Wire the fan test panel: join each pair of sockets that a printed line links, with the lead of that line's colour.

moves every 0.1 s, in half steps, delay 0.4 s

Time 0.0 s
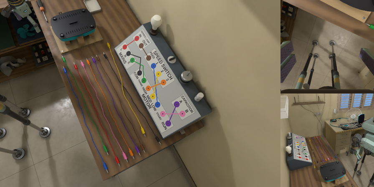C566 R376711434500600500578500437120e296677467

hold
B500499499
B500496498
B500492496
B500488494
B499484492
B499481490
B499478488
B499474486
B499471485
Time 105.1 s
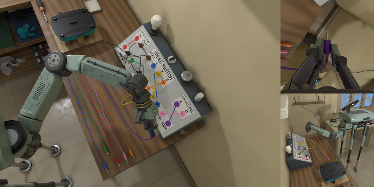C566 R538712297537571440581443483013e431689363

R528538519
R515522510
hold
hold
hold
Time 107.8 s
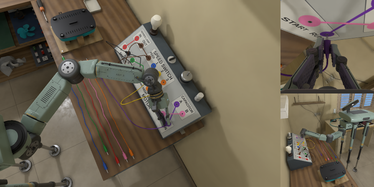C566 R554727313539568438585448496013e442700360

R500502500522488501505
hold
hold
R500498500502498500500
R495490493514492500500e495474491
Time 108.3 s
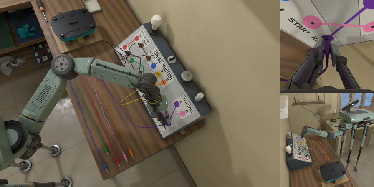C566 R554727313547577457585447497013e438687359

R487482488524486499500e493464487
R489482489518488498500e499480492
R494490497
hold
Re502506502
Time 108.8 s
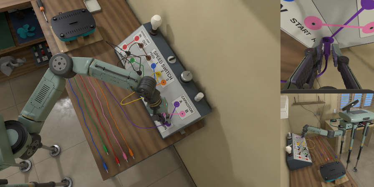C566 R554727314549582469585448496018e438683358

hold
R500500500500500500482
hold
hold
hold
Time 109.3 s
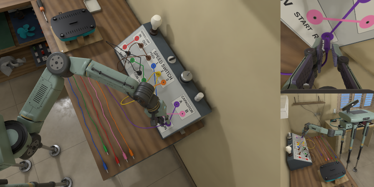C566 R552724312551583478585447497018e437681357

hold
hold
hold
hold
R502502500
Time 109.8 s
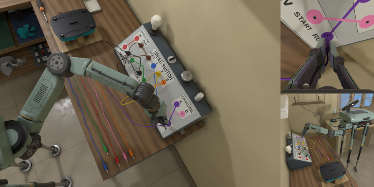C566 R552724312551583478585447497005e437681357

R504506500e506510501
R506510503e510520503
R509516505e511526505
R509518507e511526505
R509520507
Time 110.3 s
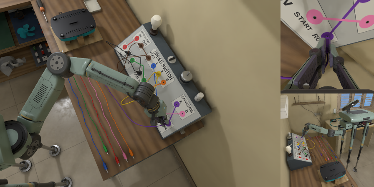C566 R552724312551583478585447497005e437681357

R511524507
R511524507
R511522507
hold
hold
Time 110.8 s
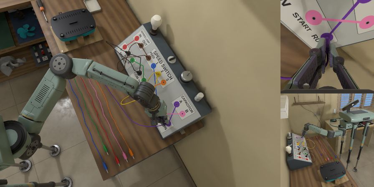C566 R553725312551583477585447497005e438686358

R505514505
R502508502
R500504500
R498500500
hold
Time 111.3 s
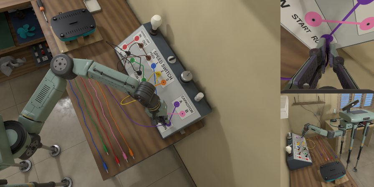C566 R554726313551583476585447496005e439687358

R498500500
hold
hold
R498500500500500502512
hold
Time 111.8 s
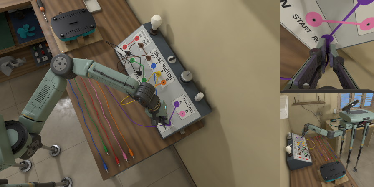C566 R553726313551583478585447497005e438686358

hold
hold
hold
hold
R494488503
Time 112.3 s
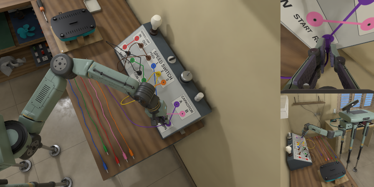C566 R553726313550584478585448497011e438686358

R481464508
R464438514500500500503e471486509
R449416520e462490514
R430424532501494508500e462496516
R406448547503480525500e456488513
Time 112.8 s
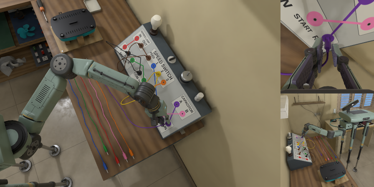C566 R553725313550584478585448497018e438685358

R388476559506472535500e456492513
R382494563506470535500e448488512
R377504568508470535500
R381508569508472531500
R383514573509472529500e423478505
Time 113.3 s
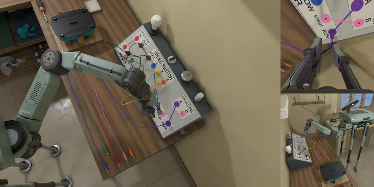C566 R536708320545587482589454502021e428682362

R386518581511470529500e421478501
R393522590513470528500e430482498
R402526595513472528500e438486497
R412530600513472526500e446490496
R419534605515472524500e454494497
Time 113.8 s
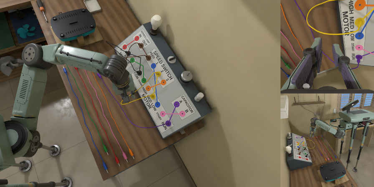C566 R505708338522597497595479524021e410678364

R425540608518474522500e462498498
R432544603516476520500e468502498
R443550588512482516500e472510501
R458556568
R470560547504496502500
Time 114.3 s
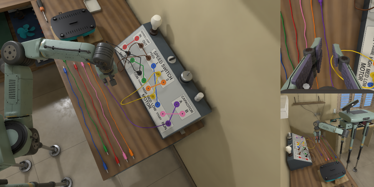C566 R482714360501599510589494545021e394675364

R483558524
R495544509502500500500
R500520502
hold
hold
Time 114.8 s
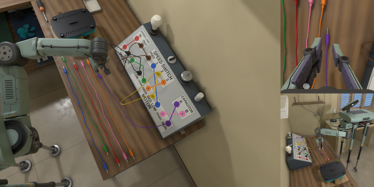C566 R467728384486597519581500558021e386680365

R500518498
R502536498500502500500e500510504
R502544498
R502540496
R502536498
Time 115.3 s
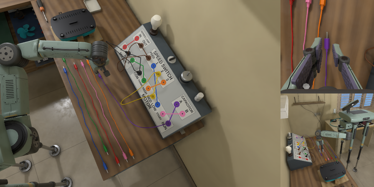C566 R466734385486597520581500558021e385683366

R500530498
R500522500
R500516500
R500510500
hold
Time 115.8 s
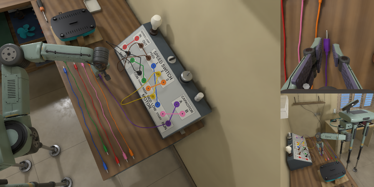C566 R467744384486597520582500557021e385687368

R500502500500500500488
hold
hold
hold
hold
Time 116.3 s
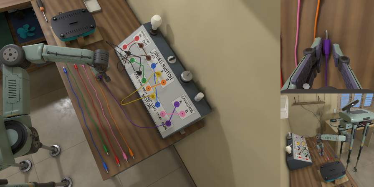C566 R467748384486597520582500557020e385689368

hold
hold
R500502500500500500490
hold
hold
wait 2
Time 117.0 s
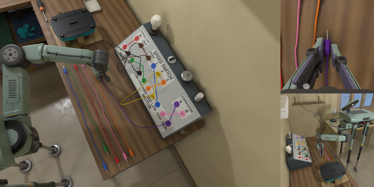C566 R466748384486597520582500557013e385689368

R502474498
R507446491e507468491
R518420470498502500500e516458488
R528410447496504498500e526456487
R541412426489508493500e529466489
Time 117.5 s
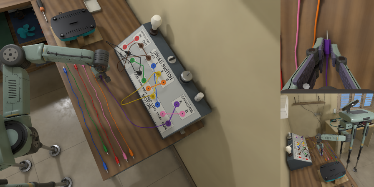C566 R466748384486597520582500557013e385689368

R549416411481512488500e531476494
R554422404478516485500e532486498
R558426402476518483500e538490498
R568430403474520481500e548496500
R577434408474520479500e557500499
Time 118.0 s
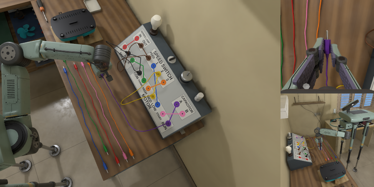C566 R472728374490598517584500555013e389680365

R588438416475520477500e566506500
R597444425475520477500e575508497
R608450436477520475500e581510493
R617454443477518473500e588514490
R620460452477518471500e588518486
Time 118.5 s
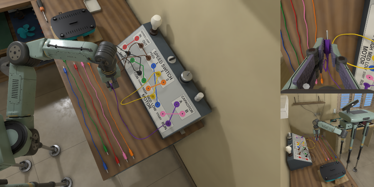C566 R489708348506600496591496540013e401677365

R624464458477518469500
R629468461476520465500
R627474467475522459500
R614490473473522453500
R597514483476520451500e536578506
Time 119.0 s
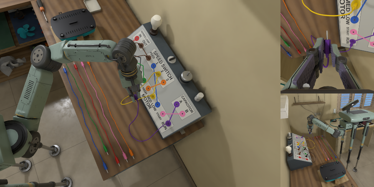C566 R518695331525593472595483526013e423679362

R577548499480514461500
R557576513489508475500
R544582519495504487500
R536572522
R528556521
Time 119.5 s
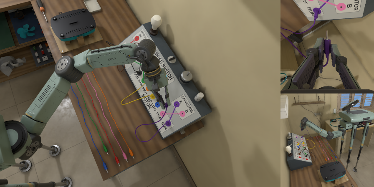C566 R548690323546570445587453514013e442693359

R520540518500498500500e506514497
R513524510
hold
hold
hold
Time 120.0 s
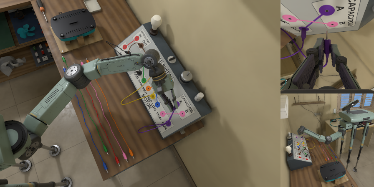C566 R560708327551561439582444513013e447709359

hold
R503506508
R507512513
R507514513
R505510511
